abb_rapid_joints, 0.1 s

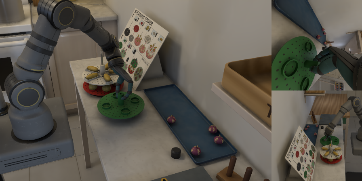R joints -12 25 22 110 -50 80 97, 394 61 71, -39 -33 -86, 65 -76 0, 16, tips 13 24 105, 17 53 105, 3 53 106. Torso joints 523. Base. Camera 145 -779 639, 29 80 -53, 94 -34 1
MoveAbsJ [-11.8,25.4,21.6,109.8,-50.1,80.3,97.2], vmax, fine, tool0;
g_MoveTo 16.0;
Set_thumb [12.9,24.3,104.9];
Set_index [17.5,53.2,105.2];
Set_middle [2.6,52.6,106.1];
Set_torso [523.1];
Set_base [0.0,0.0,0.0];

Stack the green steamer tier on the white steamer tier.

MoveAbsJ [-11.8,17.8,23.1,106.4,-46.9,86.9,88.6], vmax, fine, tool0;
g_MoveTo 1.1;
Set_thumb [13.8,41.4,99.9];
Set_index [17.0,44.3,102.3];
Set_middle [3.2,45.4,103.5];
Set_base [0.0,-0.1,0.0];
